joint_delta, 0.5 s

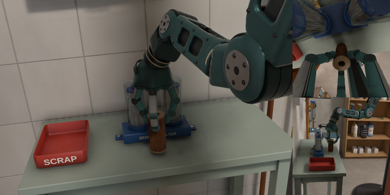R joints -29 16 83 24 -66 142, 456 253 95, 0 0 -100, -45 -89 0, 34, tips 0 -25 151, 23 13 152, -21 12 152. Torso joints 805. Camera -214 147 454, 90 17 -40, 15 -99 -7

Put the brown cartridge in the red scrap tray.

R396596435441504603485t500529484i464479474m536479474
